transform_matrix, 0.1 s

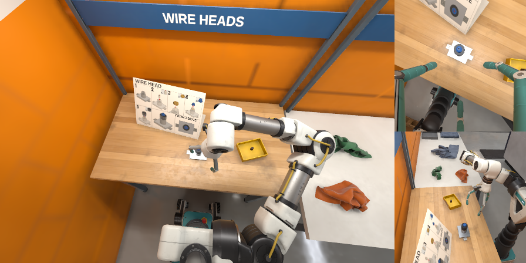R 373 -20 209, 17 10 -98, -8 -99 -11, 120, tips 0 -66 199, 57 33 199, -57 33 199. Base. Head 5 62. Camera 124 0 906, 46 4 -88, 9 -100 0
matrix: 0.982 -0.076 0.174 0.373 -0.094 -0.991 0.097 -0.020 0.165 -0.112 -0.980 0.209; gripper: 0.120; thumb: 0.000 -0.066 0.199; index: 0.057 0.033 0.199; middle: -0.057 0.033 0.199
base: 0.000 0.000 0.000
head: 0.085 1.083

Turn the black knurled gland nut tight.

done
